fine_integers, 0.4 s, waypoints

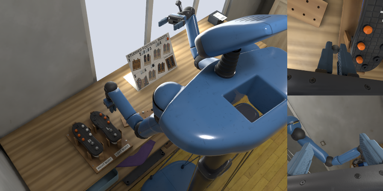R 565 -167 1445, -26 96 13, 93 29 -24, 94. L 539 236 963, 0 0 -100, -3 100 0, 15. Base. Camera -356 683 2388, 49 -38 -79, -57 -82 4
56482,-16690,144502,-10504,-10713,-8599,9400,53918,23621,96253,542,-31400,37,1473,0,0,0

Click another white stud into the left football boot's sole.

56470,-16686,144508,-10502,-10714,-8597,9400,55858,32282,96765,2985,-31205,-59,41,-1,-1,0
